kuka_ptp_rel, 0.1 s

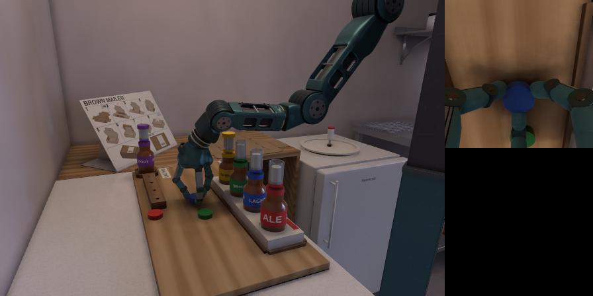R joints -60 30 65 -23 -62 -143, 377 437 951, 0 0 -100, -88 -47 0, 32, tips 0 -25 151, 20 12 151, -21 12 152. Torso joints 835. Base. Camera -162 963 1314, 62 -73 -28, -77 -64 0

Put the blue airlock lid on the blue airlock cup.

PTP_REL {A1 -0.65, A2 0.10, A3 3.76, A4 -0.18, A5 -4.17, A6 -0.52}
GRIP(16.9)
